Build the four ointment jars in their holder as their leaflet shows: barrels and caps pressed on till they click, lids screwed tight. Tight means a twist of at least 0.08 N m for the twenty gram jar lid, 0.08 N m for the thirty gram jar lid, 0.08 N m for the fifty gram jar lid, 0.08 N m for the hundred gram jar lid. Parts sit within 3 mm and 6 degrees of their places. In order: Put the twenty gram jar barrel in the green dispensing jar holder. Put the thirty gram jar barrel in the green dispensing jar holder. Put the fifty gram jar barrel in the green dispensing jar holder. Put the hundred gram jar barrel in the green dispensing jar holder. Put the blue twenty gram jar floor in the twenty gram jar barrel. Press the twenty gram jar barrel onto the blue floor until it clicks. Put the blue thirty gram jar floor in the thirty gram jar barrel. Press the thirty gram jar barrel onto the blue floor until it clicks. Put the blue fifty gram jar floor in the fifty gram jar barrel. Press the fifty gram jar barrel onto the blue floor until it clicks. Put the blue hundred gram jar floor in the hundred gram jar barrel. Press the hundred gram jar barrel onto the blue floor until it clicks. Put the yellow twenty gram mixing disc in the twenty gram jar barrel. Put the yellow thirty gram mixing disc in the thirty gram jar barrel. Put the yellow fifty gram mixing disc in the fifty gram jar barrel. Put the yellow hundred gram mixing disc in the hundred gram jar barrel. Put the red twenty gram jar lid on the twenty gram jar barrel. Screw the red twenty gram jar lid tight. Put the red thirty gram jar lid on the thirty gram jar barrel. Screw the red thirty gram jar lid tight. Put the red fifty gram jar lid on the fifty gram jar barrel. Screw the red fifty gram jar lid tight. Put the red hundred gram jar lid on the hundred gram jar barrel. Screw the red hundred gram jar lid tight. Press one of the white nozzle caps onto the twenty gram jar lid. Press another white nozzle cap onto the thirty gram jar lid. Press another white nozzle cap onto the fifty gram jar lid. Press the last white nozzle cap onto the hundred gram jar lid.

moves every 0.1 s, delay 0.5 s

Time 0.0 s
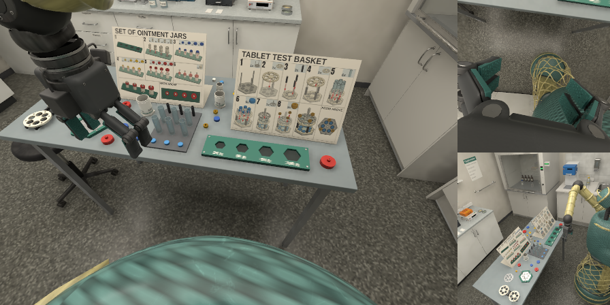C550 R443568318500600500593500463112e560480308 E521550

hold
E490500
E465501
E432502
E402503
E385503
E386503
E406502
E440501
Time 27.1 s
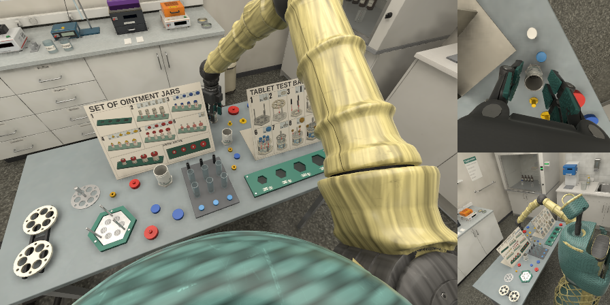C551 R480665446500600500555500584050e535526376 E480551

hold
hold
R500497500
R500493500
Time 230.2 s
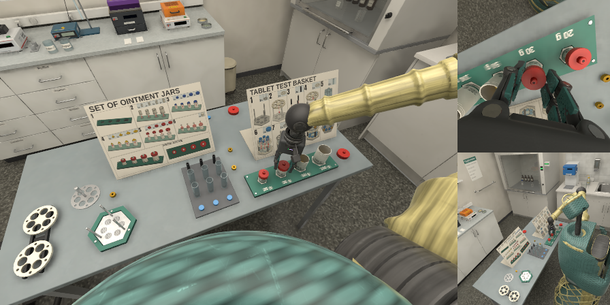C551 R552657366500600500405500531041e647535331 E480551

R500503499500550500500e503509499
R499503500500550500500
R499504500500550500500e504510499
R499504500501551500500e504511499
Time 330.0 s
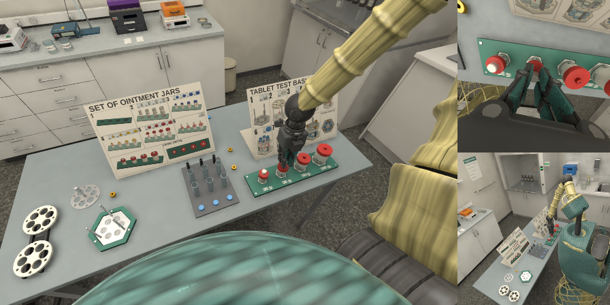C551 R551651365502600492598499521014e594485342 E480551

hold
hold
R500502499499500500500
R500498499
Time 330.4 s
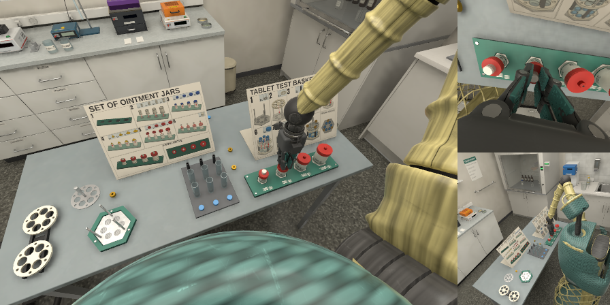C551 R551654365502600493598499521014e591487344 E480551

R500497498
hold
hold
R500498499499500500521
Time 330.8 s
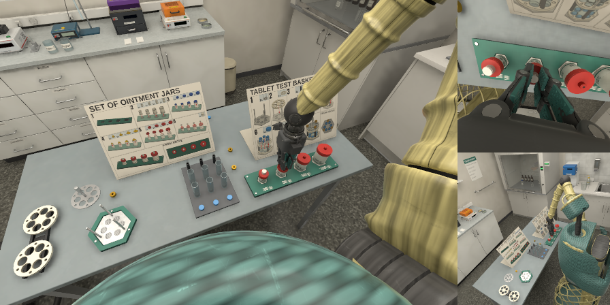C551 R551654365502600493598500521013e591487344 E480551

R500499499
R500500499
R499500500
hold
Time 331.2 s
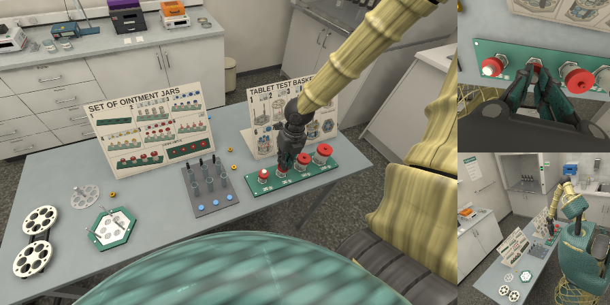C551 R551654365502600493598500521013e591486344 E480551

hold
hold
hold
R499498500
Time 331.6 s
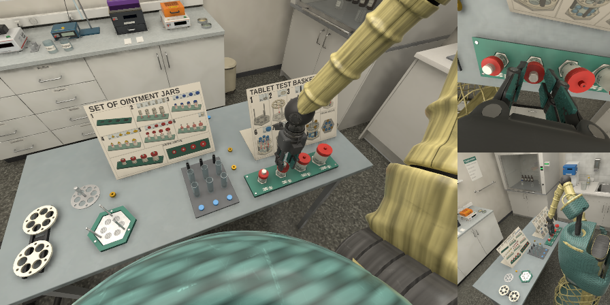C551 R551654365502600492598500521034e592487344 E480551

R498495500500499500500
R495489502500498500500e508496493
R491483504500497501500e512495490
R484479509501494501500e511496490
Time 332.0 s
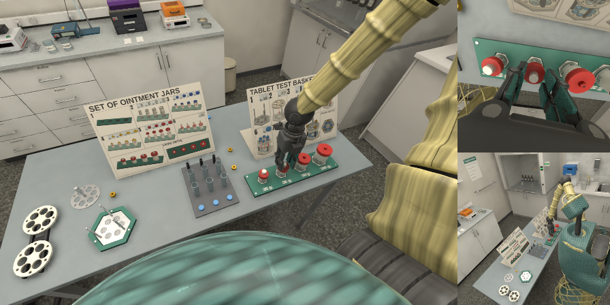C551 R551654365502600492598500521034e593487344 E480551

R477477514501492501500
R469477519500490502500
R463479522500488502500
R459482525500487502500e495508511
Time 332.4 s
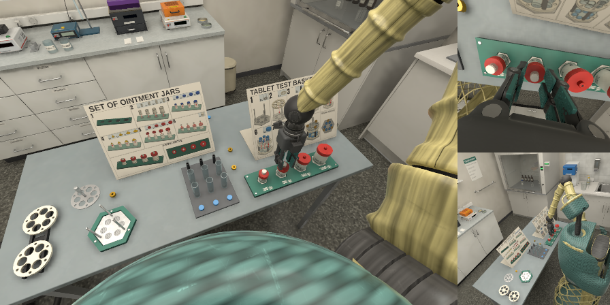C551 R549650366501600492597501523034e596486341 E480551

R458484527500486503500e495511514
R458485529501486504500e492512515
R458487530501485503500e487513518
R458488531501485503500e487515519
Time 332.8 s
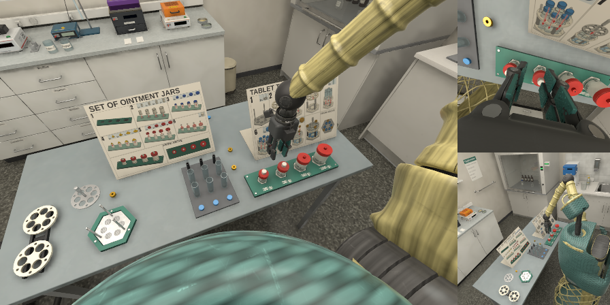C551 R536640374500600493592503538034e597485340 E480551

R459489534502485504500e487516519
R463490537502484504500e487517519
R467491539502484503500e486518519
R470493542502484503500e487521519
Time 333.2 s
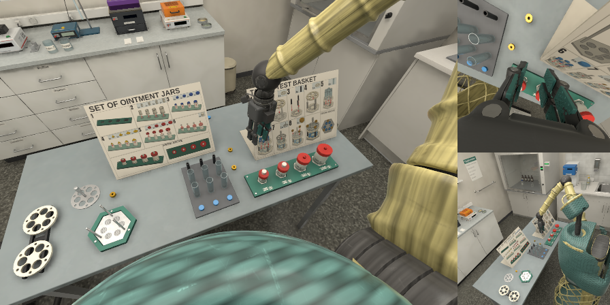C551 R518633387498600493582506558034e592490347 E480551

R473495545502484503500e488523519
R478498548503484503500e488524519
R481501549503484504500e487526520
R482505549503484503500e485528520
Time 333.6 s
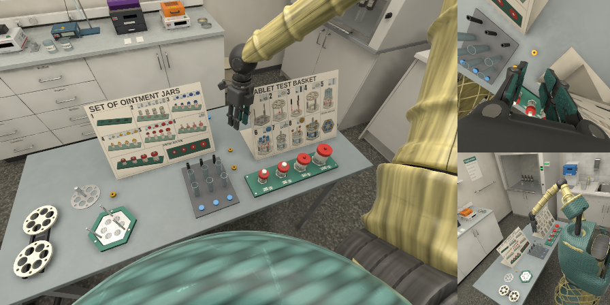C551 R503629401495600494567508574034e586498356 E480551

R482509549503485503500e482531520
R480515546503485503500e478532520
R477520540503485502500e475533519
R473526532504486502500
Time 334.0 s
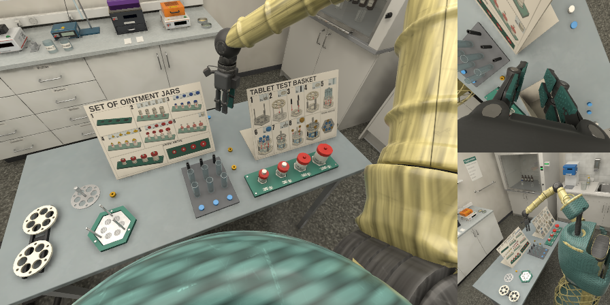C551 R492627421493600495547508588034e580509365 E480551

R470531524504486502500
R469535515504486502500
R470538507504487502500
R474539501503489502500
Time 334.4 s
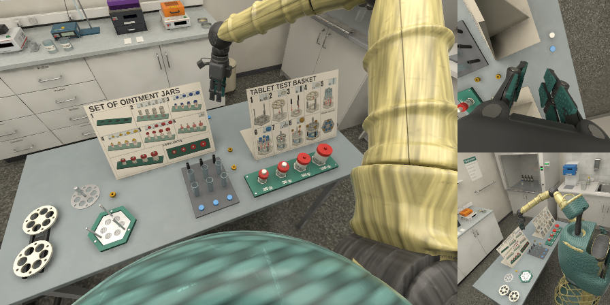C551 R484632441490599495524507597034e570523374 E480551

R479537498503491502500e484526507
R485531498502494502500e490522505
R492524498502496501500e494515503
R496515499
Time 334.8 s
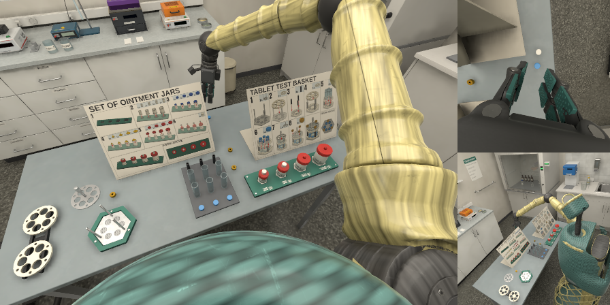C551 R471645451488599497503504600034e557537380 E480551

R498509498501499500500
hold
hold
hold
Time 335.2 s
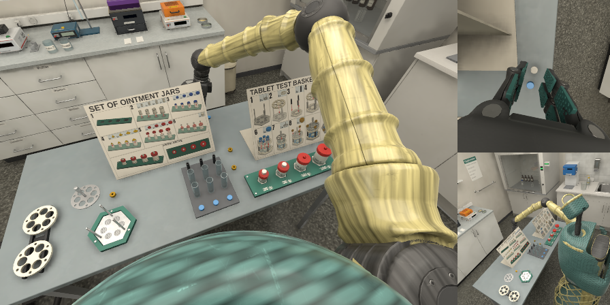C551 R462661451486599498490501600034e551547382 E480551

hold
R500500500
R501500500
hold
